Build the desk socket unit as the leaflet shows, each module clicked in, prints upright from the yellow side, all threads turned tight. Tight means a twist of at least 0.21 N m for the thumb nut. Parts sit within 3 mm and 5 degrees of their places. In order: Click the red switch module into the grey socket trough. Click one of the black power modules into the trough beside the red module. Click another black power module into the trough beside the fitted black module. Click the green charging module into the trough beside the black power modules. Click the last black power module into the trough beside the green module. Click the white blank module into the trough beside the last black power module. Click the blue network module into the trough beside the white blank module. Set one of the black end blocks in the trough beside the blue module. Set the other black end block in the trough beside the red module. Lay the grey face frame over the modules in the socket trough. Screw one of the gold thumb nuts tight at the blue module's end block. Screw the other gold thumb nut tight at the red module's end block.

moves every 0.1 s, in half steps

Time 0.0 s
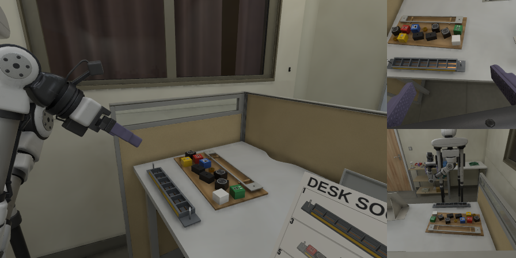C517 R459541366556567549568496427110e406587313

hold
R500494500
R500480500e500480500
R500464500e500464502
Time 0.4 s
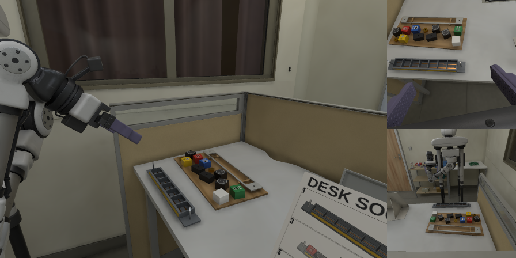C517 R460538366556567549568496427110e406585312

R500452500e500452500
R500448500e503448495
R500448500e503448493
R500458500e500458500
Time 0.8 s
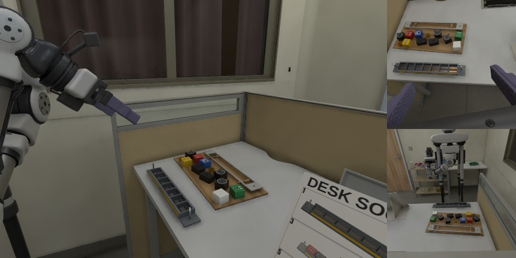C517 R460528366556567549568496427110e407574311

R500474500e494476509
R500492500
hold
hold
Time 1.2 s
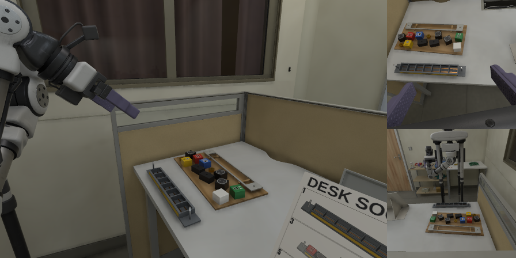C517 R460525366556567549568496427110e406571313

hold
hold
R500498502
R502498510500494500500
R504494524502486498500e509494496
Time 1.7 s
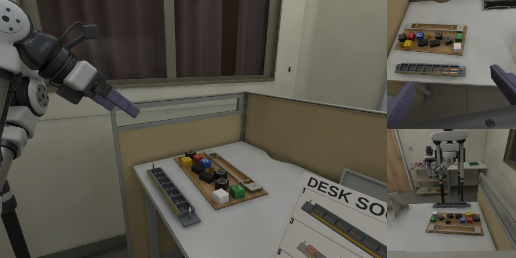C517 R460525367556567550569496428110e406571313

R508490543504476497500e515488495
R510486561504466497500e523480492
R509484580506456497500e531474494
R506480597511448496500e538472495
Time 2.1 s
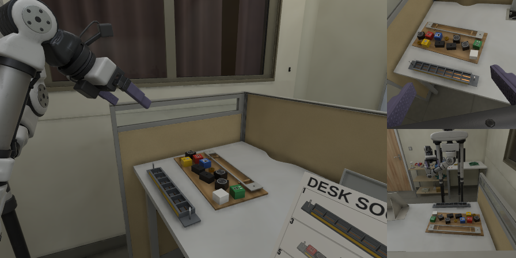C517 R461522379544564563584496446110e411566311

R503476609515442495500e544468496
R496472619520440496500e550460497
R491468626526438499500e555456500
R488466631531440504500e560452503
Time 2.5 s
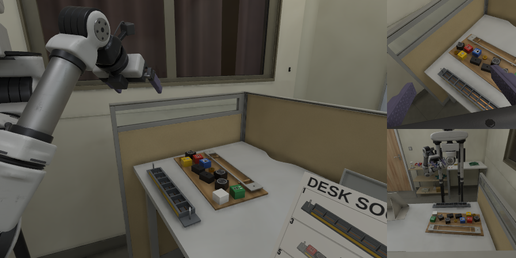C517 R461517404512554583599499486110e422558310

R491464632536446507500e565448510
R497466633539454511500e566446514
R509472633540464517500e569442519
R523482632539478521500e568440526
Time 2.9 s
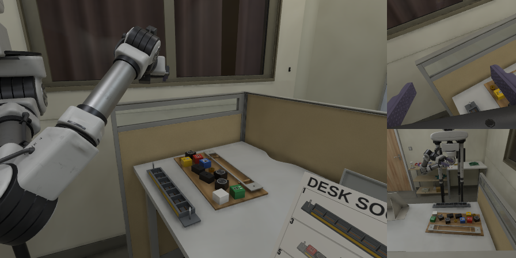C517 R460510432478530593598506521110e436545313

R539498631535492522500e567438532
R553516628529504523500e566432538
R562534625519516525500e563430541
R566554620508526523500e560428550
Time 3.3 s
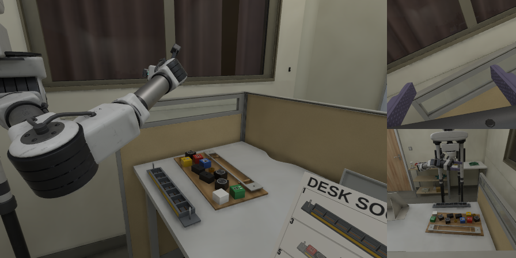C517 R471513459475507597596518523110e451531322

R566574614498532521500e560424558
R566594601488536521500
R563608584479540516500e547420566
R559616562470542512500e542412569
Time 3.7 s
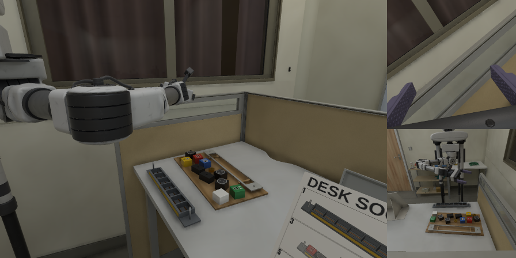C517 R483528479494509599595531503110e463517335

R557626540461542507500e534416573
R554622518460542502500e528430572
R556630495451542499500e522430571
R549612478452536495500e515434566
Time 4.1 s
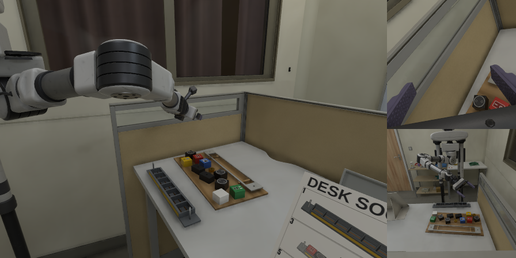C517 R496557486525539589588529463110e469502349

R542592465456530494500e508440562
R537574458458526494500e503444557
R533558457462522493500e501456549
R525544461470518493500
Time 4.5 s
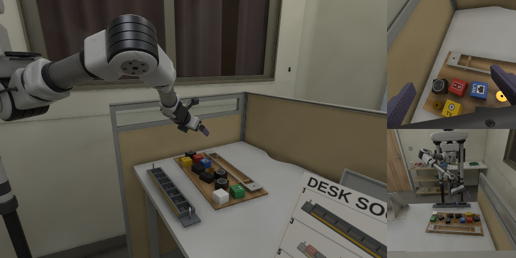C517 R503572479541559570581513442110e470492360

R518530468477514494500
R512520475483510495500
R506510487
hold
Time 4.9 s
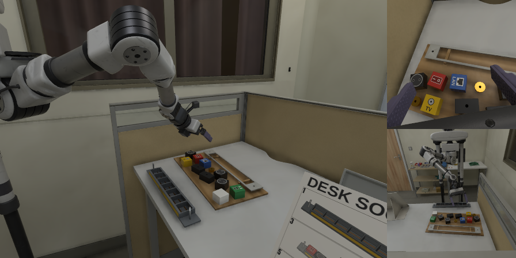C517 R507578472549567556575500434110e470488365

hold
hold
B502499497
B511493487
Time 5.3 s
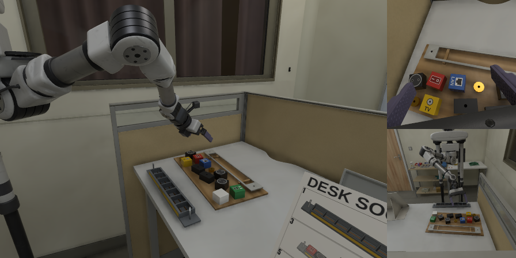C517 R508578471550567556575500434110e470488365

R502500500 B521486474
R506504499 B526483469
B520487475
hold
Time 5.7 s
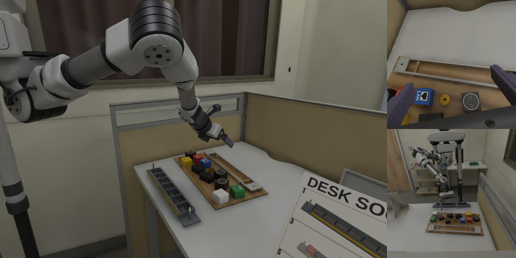C517 R527579459553567552570500428110e481488355

hold
hold
hold
hold
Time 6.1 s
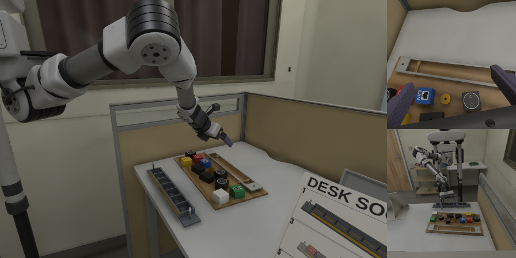C517 R527578459553567552570500428110e481488354

hold
hold
hold
hold
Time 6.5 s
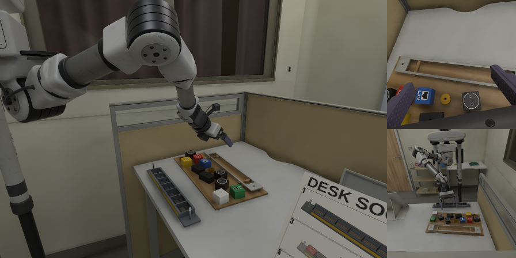C517 R527578458553567552570500428110e481488354

R495500507498502502460
R489500518497506507460e506500519
R482502534494510511460e514512530
R476504545491516516500e520522541
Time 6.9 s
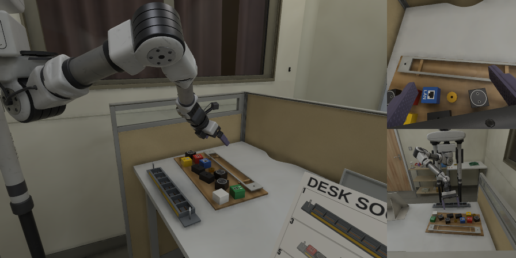C517 R525578462552570548567502425104e482489358

R470504557490520520460e523526557
R465504562488520521461e526542560
R463504564488522521500e523542569
R463508562486524521500e518530582
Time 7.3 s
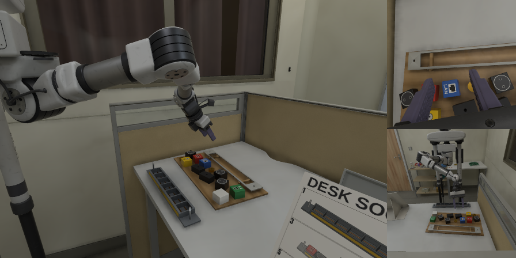C517 R516579476546582533552505415051e487496371

R463524562486524521500e510520598
R463540562487522519500
R464564558487522517500
R469578551488520514500
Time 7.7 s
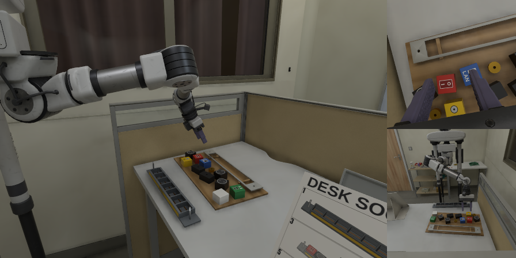C517 R510587487539590519539503408051e489503391

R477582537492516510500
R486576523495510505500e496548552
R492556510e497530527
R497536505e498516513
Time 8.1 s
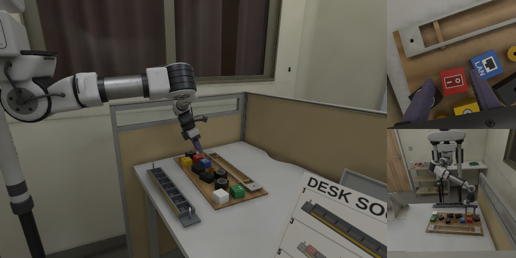C517 R506603493536593512531500405051e488513403

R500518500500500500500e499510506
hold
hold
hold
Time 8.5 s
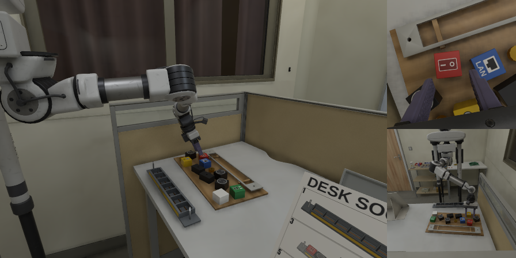C517 R506605493536593512531500405051e488515403

R511498506500506500497
R524496510500510500500
R531498512500512500500
R529498511500512500500
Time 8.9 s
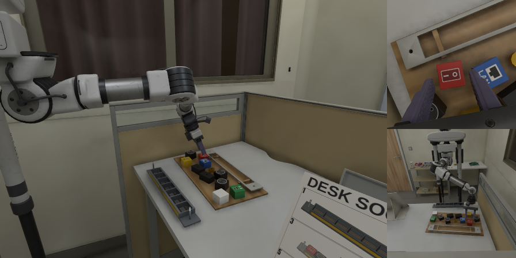C517 R511604495536593509524500403048e488516406

R516500509
R505500503
hold
hold
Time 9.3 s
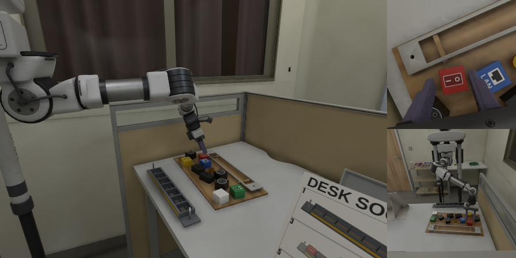C517 R512604496536593508522500403048e487517407

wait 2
R500510500
R500522502
R500530502
R500530500
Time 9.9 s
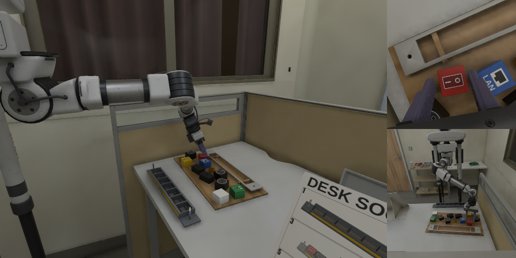C517 R512608496536593508522500403048e487519408

R500522500
R500512500
hold
R500502500
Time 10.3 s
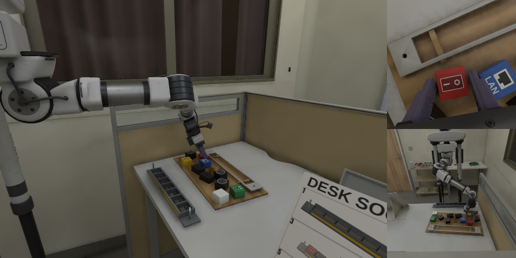C517 R512611496536593508522500403048e487521408

R500500500500500500485
hold
hold
R500502500
hold
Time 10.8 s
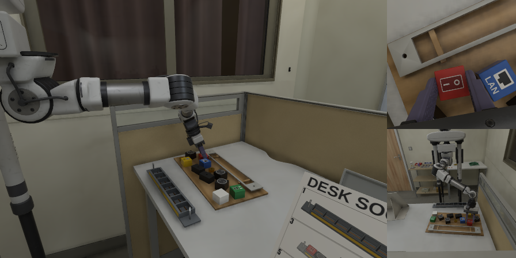C517 R512611496536593508522500403041e487521408

hold
hold
R500502500500500500490
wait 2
R500490500e500488502
R500476500e500476498
R495456497500504500500
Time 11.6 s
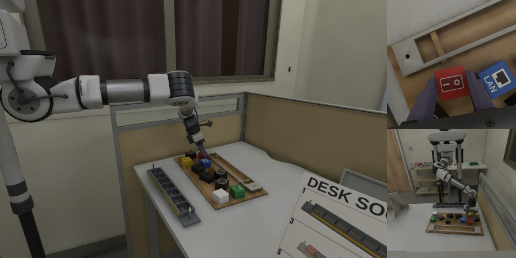C517 R512608496536593508522500402041e487519408

R486446490500510500500
R474454481500520500500
R462474473500530500500
R453490468500534500500
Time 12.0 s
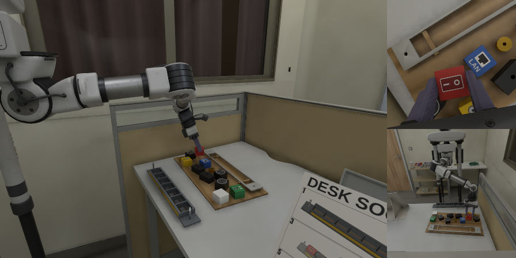C517 R507600492537593504509500400041e488513406

R449496465498536500500e498486502
R446500463498538500500e497488507
R446500463498540500500
R446500463500540500500
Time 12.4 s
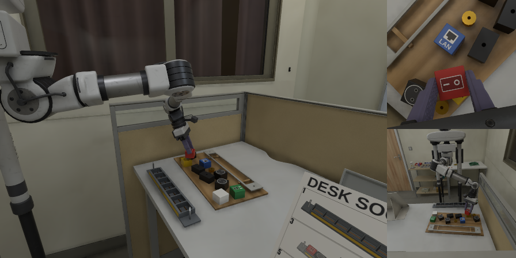C517 R494600484537593492478500402041e487511406

R446498463500538500500
R446500463498538502500e499500504
R444500464498538502500e499500504
R444500464498538500500e499502504
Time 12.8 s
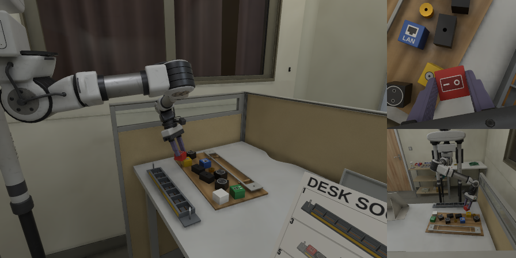C517 R483600476533593482452500412041e487511406

R444500464500540500500e500502500
R444500464500540500500
R444500464500538500500
R445500466498538500500
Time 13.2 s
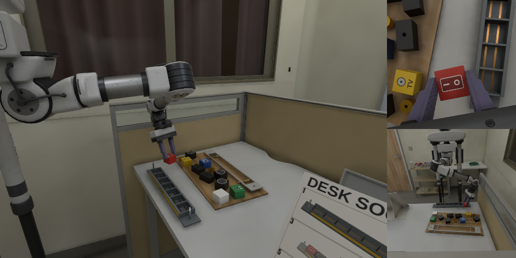C517 R471600468527593474429501429041e487512406

R445500466498538502500
R447500467500536502500e503506493
R454500470500532500500
R465500478498524500500
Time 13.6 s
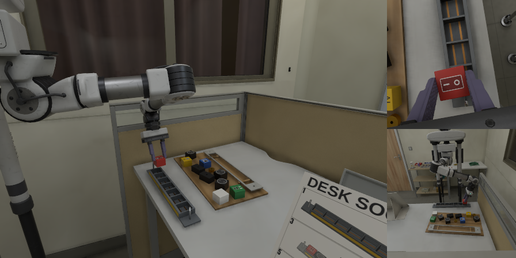C517 R461600462519593468414500449041e488514405

R477502486498516500500
R489504494
R498506498
hold
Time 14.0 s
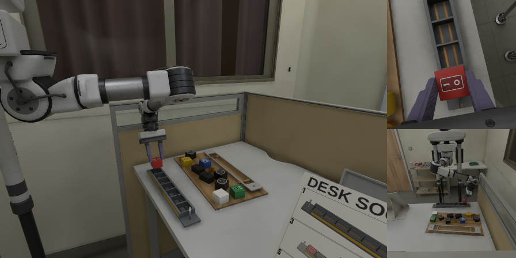C517 R459601461518593467412500453041e488516405

hold
R500500500
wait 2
R498508500
R494516499
R496520499
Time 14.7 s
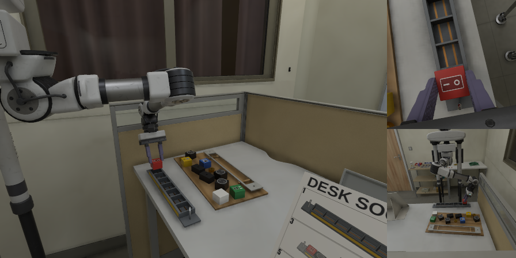C517 R458603460518593467412500453041e488517405

R498520500
R500522500
R498526500
R500528500
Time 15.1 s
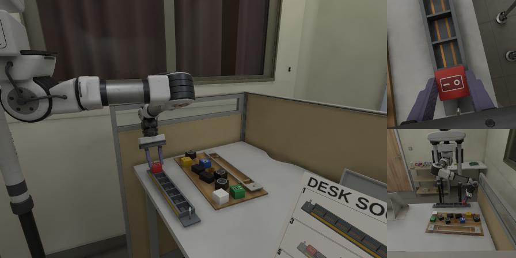C517 R458607461518593467412500453041e488520406

R500530498e499512504
R500530498e499512504
R500526498e499510504
R500524498500500502500
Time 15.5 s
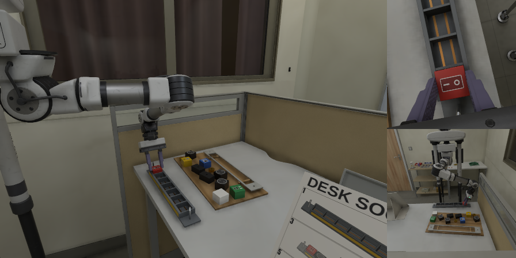C517 R458611461518593467412500453041e487522408

hold
hold
R500506498
R500498498
R500496498
